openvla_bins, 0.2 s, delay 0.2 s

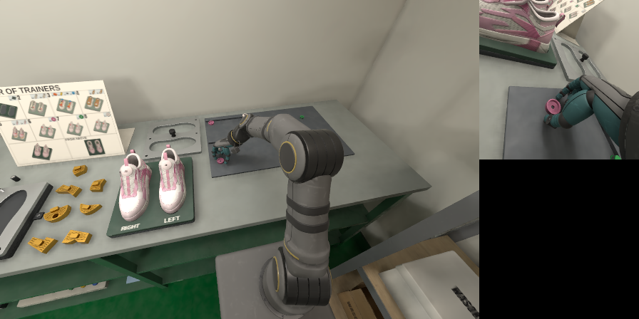R -79 0 739, -11 78 61, -87 -38 33, 24, tips 13 14 104, 13 64 106, 5 37 63. Base. Head -12 48. Camera 1390, 0 -67 -74

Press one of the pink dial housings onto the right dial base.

128 128 128 128 128 128 52 128 128 128 128 128 128 128 128 128 128 128 128 128 128
